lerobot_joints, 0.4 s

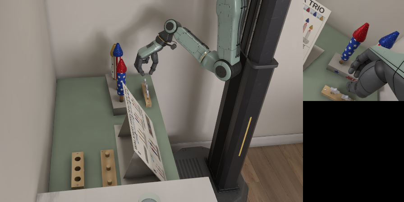R joints 55 -17 125 32 -87 -47, 349 -171 193, 1 9 -100, 100 -4 0, 22, tips 19 36 148, 31 77 150, 8 77 149, -13 49 80. Torso joints 778. Base. Camera 645 1286 1195, -17 -76 -63, -98 18 5
{"j1.pos": 55.1, "j2.pos": -17.3, "j3.pos": 124.8, "j4.pos": 31.9, "j5.pos": -86.9, "j6.pos": -46.8, "grip.pos": 19, "thumb_x.pos": 19.5, "thumb_y.pos": 36.1, "thumb_z.pos": 148.2, "index_x.pos": 30.5, "index_y.pos": 76.6, "index_z.pos": 149.6, "middle_x.pos": 7.9, "middle_y.pos": 76.9, "middle_z.pos": 149.4, "ring_x.pos": -13.4, "ring_y.pos": 48.6, "ring_z.pos": 79.7, "t1.pos": 778.0, "forward.pos": 0.0, "left.pos": 0.0, "turn_left.pos": 0.0}

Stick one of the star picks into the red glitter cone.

{"j1.pos": 55.0, "j2.pos": -20.4, "j3.pos": 115.3, "j4.pos": 32.8, "j5.pos": -76.1, "j6.pos": -54.1, "grip.pos": 19, "thumb_x.pos": 19.6, "thumb_y.pos": 35.8, "thumb_z.pos": 148.3, "index_x.pos": 30.5, "index_y.pos": 76.8, "index_z.pos": 149.6, "middle_x.pos": 7.8, "middle_y.pos": 77.0, "middle_z.pos": 149.4, "ring_x.pos": -13.3, "ring_y.pos": 48.5, "ring_z.pos": 80.2, "t1.pos": 778.1, "forward.pos": 0.0, "left.pos": 0.0, "turn_left.pos": 0.0}
